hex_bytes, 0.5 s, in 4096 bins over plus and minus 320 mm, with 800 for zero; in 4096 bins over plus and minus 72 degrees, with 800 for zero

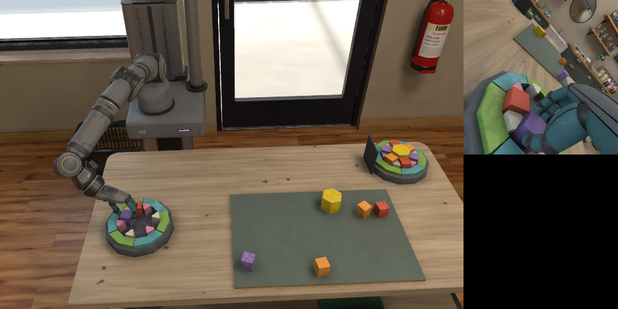R -314 918 799, 13 99 -5, 96 -14 -23, 27, tips 13 20 104, 20 59 105, 5 59 106. Base. Camera 974, -1 66 76, 100 1 0

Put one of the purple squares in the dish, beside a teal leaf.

8067C7802800800800D92800800800800800800800800800800800800
